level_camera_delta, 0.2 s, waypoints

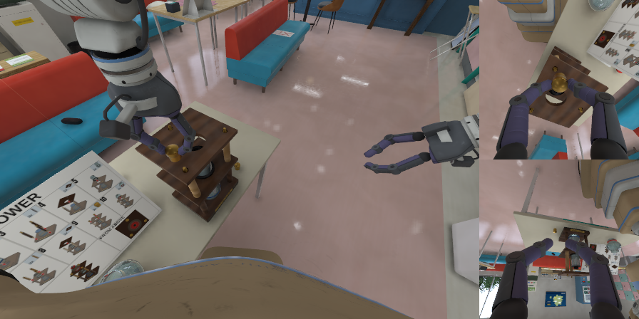R 326 334 242, -53 82 22, -39 0 -92, 19, tips 0 -18 146, 0 18 147. L -133 253 208, -1 100 1, -100 -1 3, 21, tips 0 20 145, 0 -17 146. Base. Head 4 54. Camera 634, 0 81 59, 100 0 0

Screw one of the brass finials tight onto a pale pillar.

R500500500500500500499i500499500 L509512495499500498485t500479490i500532483 B500500500 E500500
